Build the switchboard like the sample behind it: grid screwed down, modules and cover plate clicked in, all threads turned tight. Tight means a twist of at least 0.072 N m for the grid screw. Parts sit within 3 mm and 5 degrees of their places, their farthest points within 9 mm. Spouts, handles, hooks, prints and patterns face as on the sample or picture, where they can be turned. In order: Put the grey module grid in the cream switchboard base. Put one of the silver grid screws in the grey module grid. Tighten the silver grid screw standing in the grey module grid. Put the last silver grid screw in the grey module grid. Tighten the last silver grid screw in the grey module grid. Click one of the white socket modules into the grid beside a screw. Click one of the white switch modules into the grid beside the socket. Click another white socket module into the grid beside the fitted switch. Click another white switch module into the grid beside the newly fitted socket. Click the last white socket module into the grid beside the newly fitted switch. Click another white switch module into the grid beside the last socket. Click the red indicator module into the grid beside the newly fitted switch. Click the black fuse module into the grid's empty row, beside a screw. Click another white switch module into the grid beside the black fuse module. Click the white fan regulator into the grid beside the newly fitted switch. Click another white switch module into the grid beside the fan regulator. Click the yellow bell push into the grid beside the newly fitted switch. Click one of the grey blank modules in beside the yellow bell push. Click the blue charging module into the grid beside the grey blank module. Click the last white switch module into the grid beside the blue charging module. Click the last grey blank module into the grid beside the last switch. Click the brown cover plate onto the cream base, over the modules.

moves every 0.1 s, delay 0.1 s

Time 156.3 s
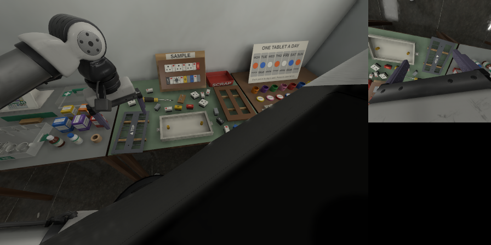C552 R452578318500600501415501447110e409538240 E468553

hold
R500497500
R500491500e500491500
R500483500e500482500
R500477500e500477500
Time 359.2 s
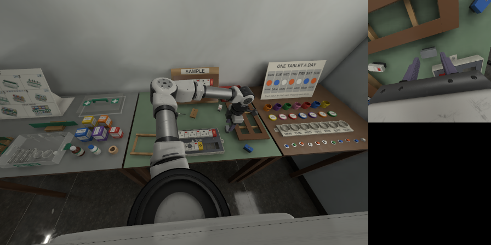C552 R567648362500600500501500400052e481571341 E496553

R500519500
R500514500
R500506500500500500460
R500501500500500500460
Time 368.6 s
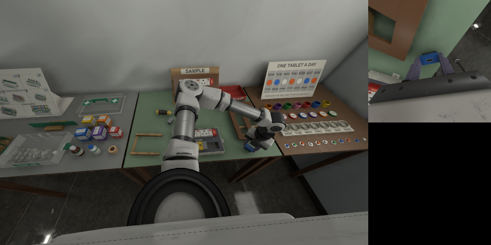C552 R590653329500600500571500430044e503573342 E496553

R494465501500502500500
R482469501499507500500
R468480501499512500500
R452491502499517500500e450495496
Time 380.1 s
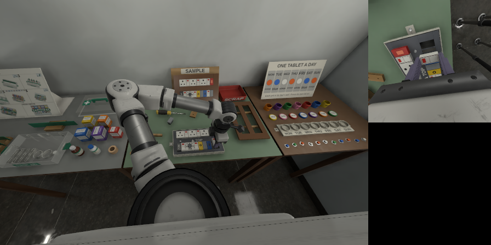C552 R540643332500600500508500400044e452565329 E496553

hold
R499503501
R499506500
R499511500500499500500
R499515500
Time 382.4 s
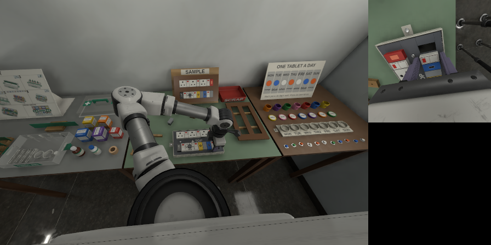C552 R540653332500600500509500400052e452571329 E496553

R499485500
R498477501
R493478506500502500500
R484487512500505500500
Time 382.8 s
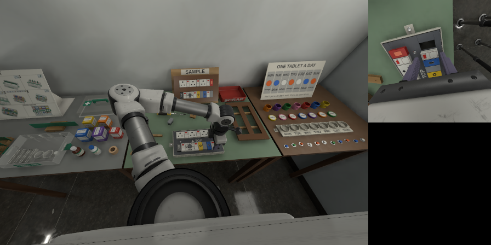C552 R539646332500600500509500400052e451568328 E496553

R472496521500507500500
R461501530499509500500
R454502534499511500500
R451502536500512500500
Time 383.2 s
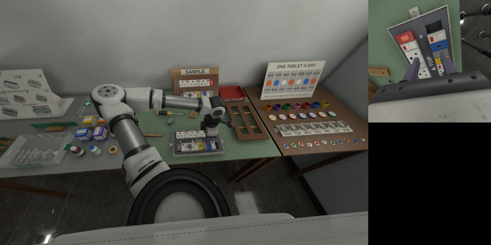C552 R525643343500600499497499400052e438565319 E496553

R451502537500513500500
R451502537500513500500
R450502536500513500500
R450502536500513500500
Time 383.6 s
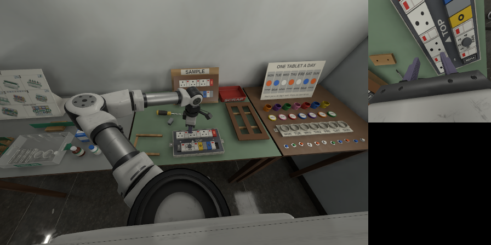C552 R507644357501600499481500402052e431565311 E496553

R452502536501512501500
R454503534501511501500
R462505528500510500500
R473509520500507500500
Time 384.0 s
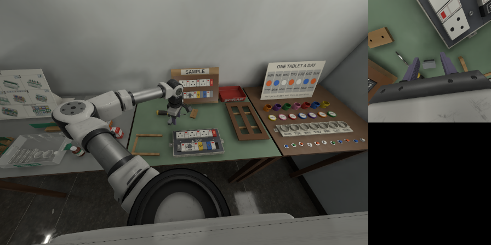C552 R485645372500600500464500407052e427566306 E496553

R484509512500504501500
R494507506501502501500
R499504502501501500500
hold
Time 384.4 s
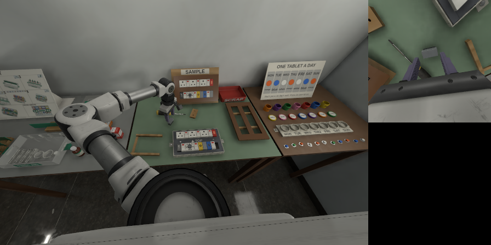C552 R477648378500600500457500410052e427569306 E496553

hold
hold
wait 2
R499505499
R499511499
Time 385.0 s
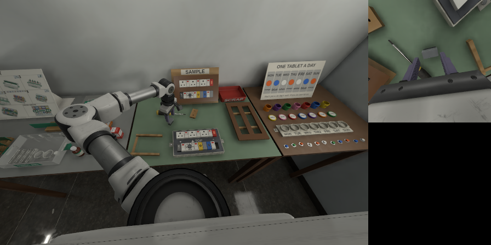C552 R477648378500600500457500410052e426569306 E496553

R499518499e500514501
R500520500
R500514500
R499505500500500500460
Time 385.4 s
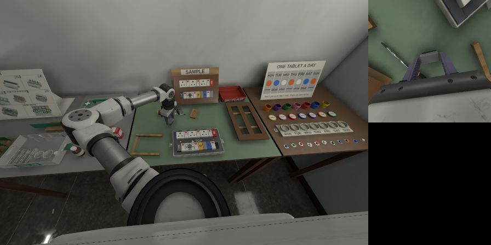C552 R477656377500600500457500410052e426574306 E496553

R500501500500500500460
R500500500500500500460
R500500500500500500460
R500499500500500500490
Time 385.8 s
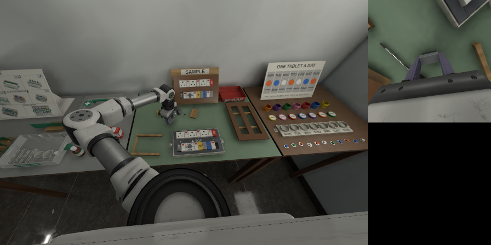C552 R477656378500600500457500410044e426574306 E496553

R500495500500500500490
R500487500500500500490
R501474499500499500500
R504465497
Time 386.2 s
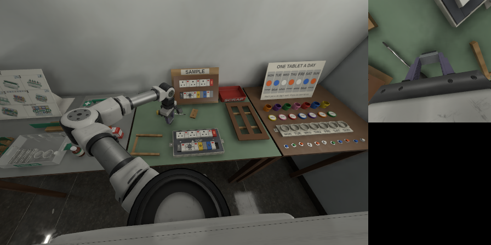C552 R477653377500600500457500410044e426573306 E496553

R515469490500497500500
R526479483499494500500
R539490475499491500500
R548497469500489500500
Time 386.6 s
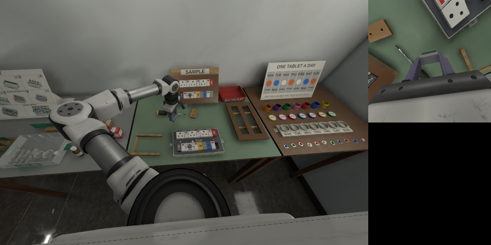C552 R488641371500600500465500406044e427565306 E496553

R553500465500489500500
R553500465500489500500
R553500465500488500500
R553500465500488500500
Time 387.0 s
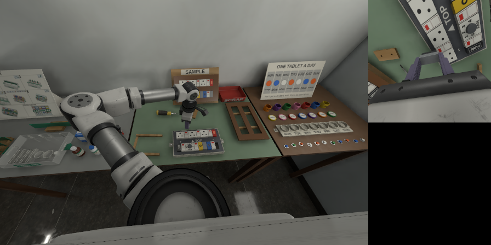C552 R508641358500600500479500402044e431563311 E496553

R553500465500488500500
R553500465500488499500
R551501466500488499500
R548502468500489500500
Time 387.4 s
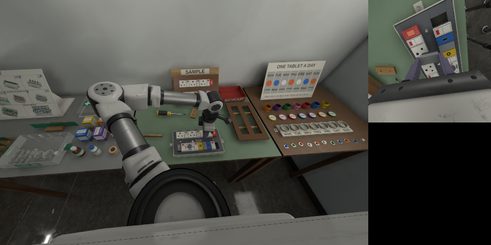C552 R531641342500600500497500400044e443562322 E496553

R537505475500491500500
R525509483500494499500
R513508492
R504506498499499500500
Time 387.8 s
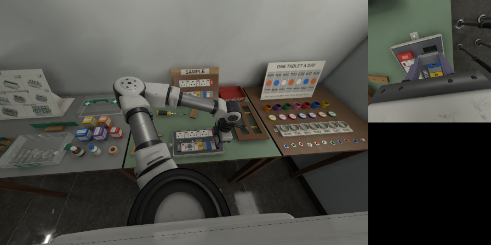C552 R545644333500600500508500400044e457564331 E496553

R500503500
R500501500500500500500
hold
hold
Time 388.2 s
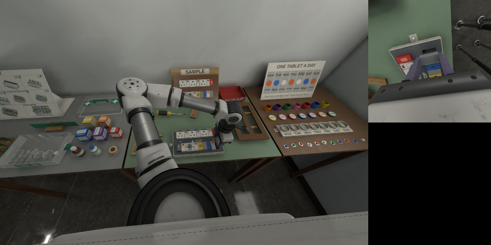C552 R546645333500600500508500400044e458565332 E496553

hold
R500503500
R500506500
R500511500
R500515500
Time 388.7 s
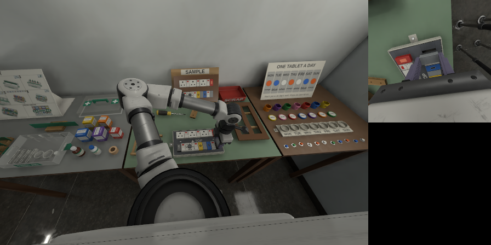C552 R546646333500600500508500400044e458566332 E496553

R500517500
R500516500
R500516500e501512501
R500516500e501512501
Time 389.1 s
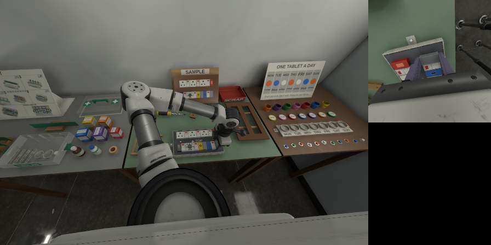C552 R546652333500600500508500400044e459570333 E496553

R500516500e500511500
R500512500
R500507500
R500502500
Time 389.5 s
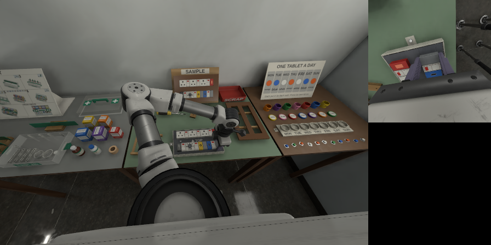C552 R546652333500600500508500400044e459570333 E496553

R500500500
R500498500
hold
hold
R500500500500500500500
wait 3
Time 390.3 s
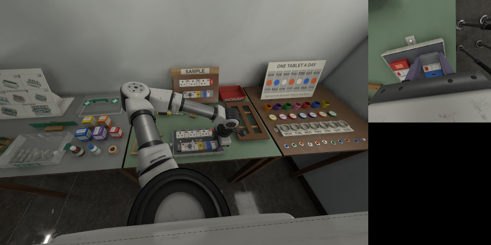C552 R546652333500600500508500400044e459569333 E496553

R500500500500500500510
R500500500500500500508
hold
hold
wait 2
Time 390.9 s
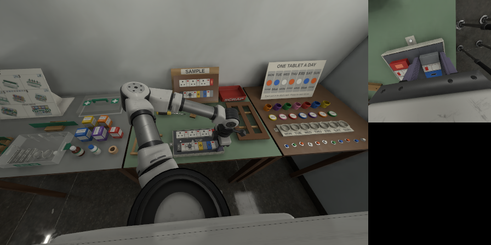C552 R546652333500600500508500400052e459569333 E496553

R500497500
R500490500500499500500
R501483501
R502477502500498500500
R508477507500494500490
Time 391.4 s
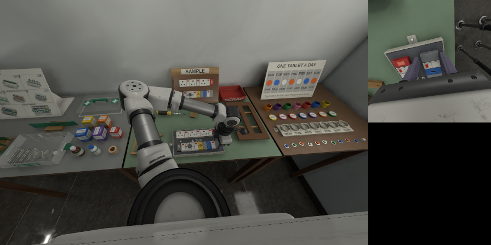C552 R546647333500600500509500400052e458566332 E496553

R518486516500485500500
R530496527500476500500
R541501537500467500500
R548501542500462500500
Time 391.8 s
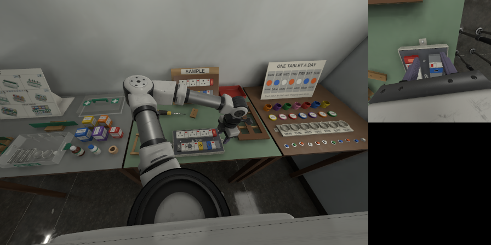C552 R553642340500600500530500405052e465565335 E496553

R550501544501460500500
R550500545501460500500
R550500545502460500500
R550501545502460500500
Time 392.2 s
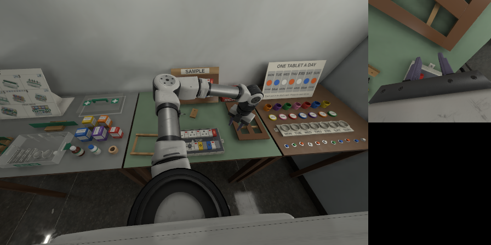C552 R574642358500600499577500437042e487568341 E496553

R548501544502460500500
R543503540501464499500
R534507530501473499500
R522509520502483500500
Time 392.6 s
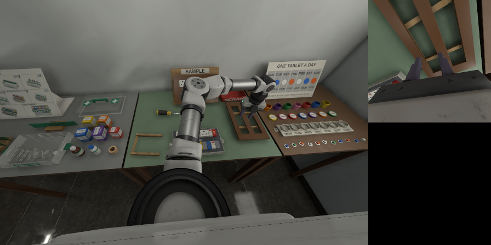C552 R596643378500600499600500494042e517573341 E496553

R510508510502492500500
R503506504501497500500
hold
hold
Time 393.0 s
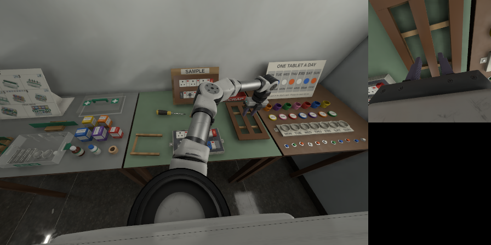C552 R600646382500600500600500506042e521574340 E496553

hold
hold
hold
R500504500
R500509500
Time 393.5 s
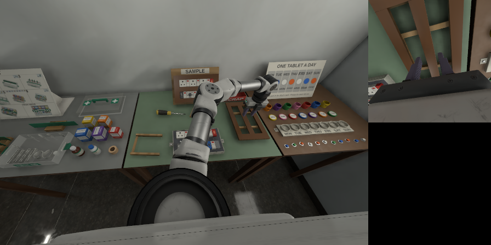C552 R600646382500600500600500506042e521574339 E496553

R500516500
R500520500
R500517500
R500510500
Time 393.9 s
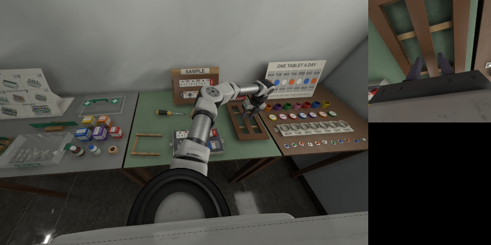C552 R600654382500600500600500506042e522578339 E496553

hold
R500501500500500499460
R500500500500500499460
R499500500500500500460
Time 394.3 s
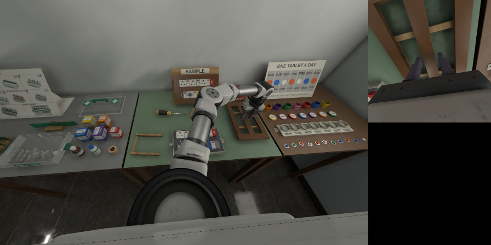C552 R600655382500600500600500506042e522579339 E496553

R500500500
R500500500500500500461
hold
R500499500
R500495500
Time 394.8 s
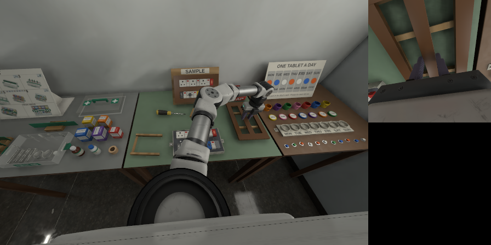C552 R600655382500600500600500506030e522579339 E496553

R500488500
R500476500
R499468499500501500500
R493474496500504500500
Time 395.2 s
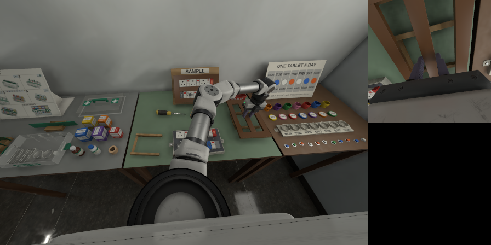C552 R600648382500600500600500505030e521576340 E496553

R485486493500508501500
R474495488500514500500
R464499482499519500500
R458500479499522500500
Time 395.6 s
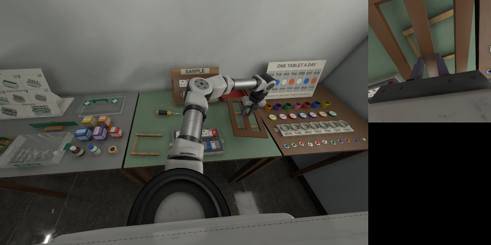C552 R591642378500600501599500489030e512571341 E496553

R456501478499523500500
R456501477499524500500
R456500477499524501500
R456500477499524501500
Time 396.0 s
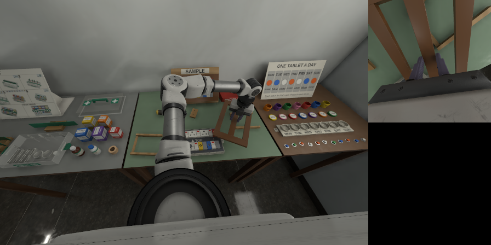C552 R573643368501600501590500455030e490568342 E496553

R455501477499524500500
R455501478499523500500e452501487
R456500478499523500500e456498485
R456500477499524500500e456497482
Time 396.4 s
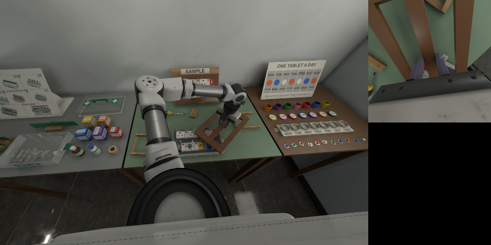C552 R554643358501600500569500427030e470567337 E496553

R456500477499524500500
R456500478499523500500
R456500479500523501500
R458501479500523501500
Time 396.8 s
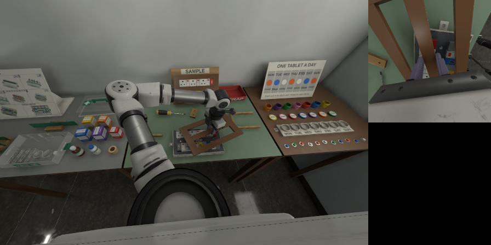C552 R535643349501600500538500408030e451565328 E496553

R462501480499521500500
R470503484499516500500
R480505490499510500500
R491504495500505500500
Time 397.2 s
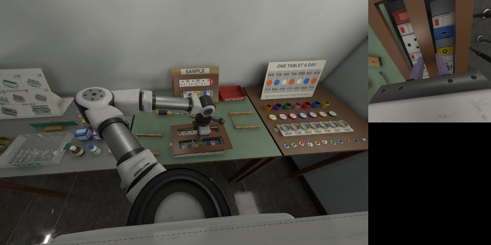C552 R520644341500600500511500401030e437563317 E496553

R497502498
R499501500
hold
hold
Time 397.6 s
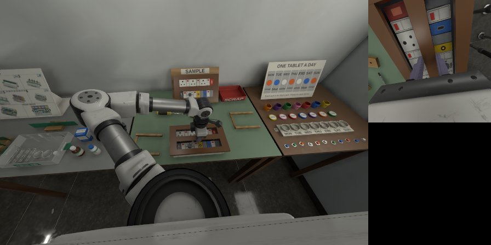C552 R518645340500600500508500400030e435564315 E496553

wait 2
R500500500
R500502500
R500504500
R499506500
R499507500
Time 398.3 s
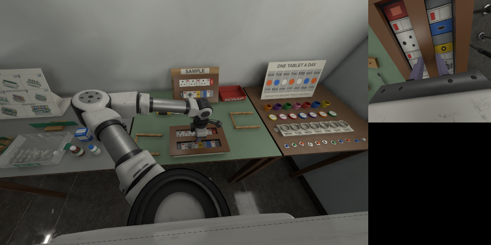C552 R518647340500600500508500400030e435565315 E496553

R500506500
R501505500
R500503500
R500501500
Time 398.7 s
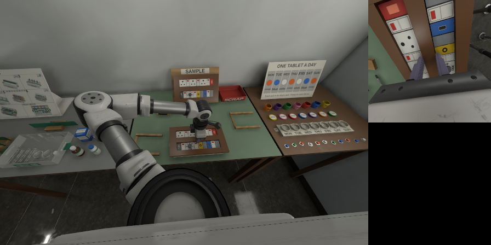C552 R518650340500600500509500400030e435566315 E496553

hold
hold
R500501500500500500510
R500501500500500500506
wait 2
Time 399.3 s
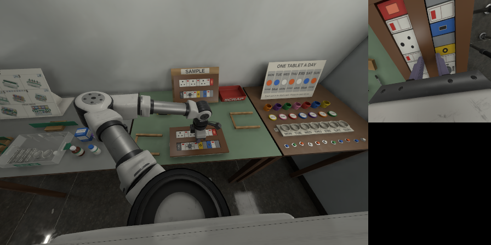C552 R518650341500600501509500400031e435566315 E496553

hold
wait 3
R500500500
R500498500
R500497500
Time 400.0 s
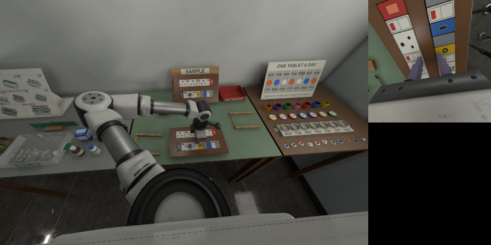C552 R518650340500600500509500400036e435566315 E496553

R500497500
hold
hold
R500500500500500500464
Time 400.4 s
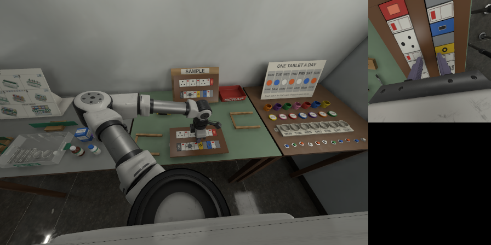C552 R518649340500600500509500400036e435565315 E496553

hold
hold
hold
hold
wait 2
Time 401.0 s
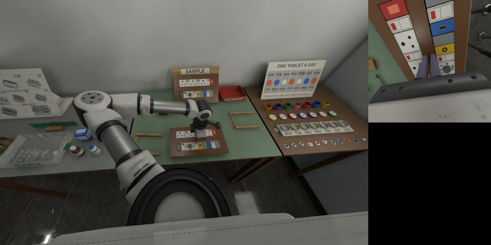C552 R518649340500600500509500400001e435565315 E496553

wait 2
R500501500
R500503500
R500506500
R500508500
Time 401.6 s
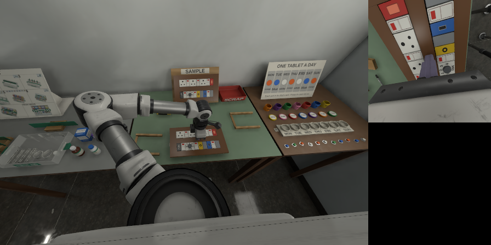C552 R518649340500600500509500400000e435566315 E496553

R500510500
R500512500
R500514500
R500514500
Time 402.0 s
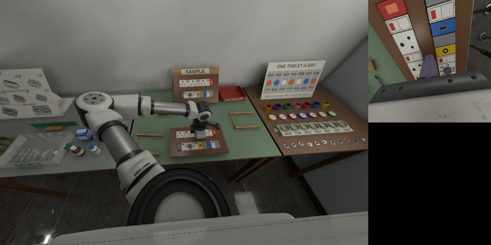C552 R518651341500600501509501400000e435567316 E496553

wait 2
R500508500
R500503500
R500498500
R500495500
